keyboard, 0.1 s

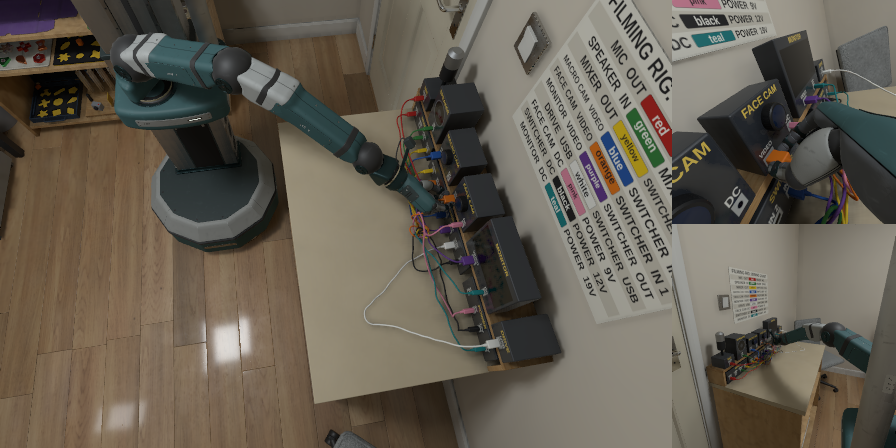R 316 880 436, 85 48 23, 27 -1 -96, 5, tips 15 35 123, 15 65 126, 7 45 63. Base. Camera 996, 3 92 38, 100 -4 0

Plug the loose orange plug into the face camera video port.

> d1 s2 x5 B 0 0 0.1
